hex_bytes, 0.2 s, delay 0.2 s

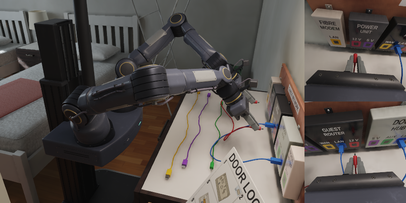R 371 489 788, 63 75 -20, -30 0 -95, 11. L 430 486 995, 71 67 -22, -30 0 -95, 11. Base. Camera 610, 0 44 90, 100 0 0

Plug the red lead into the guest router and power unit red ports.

7F77FE80F800800800FFF80080080F800800800FEE800800800
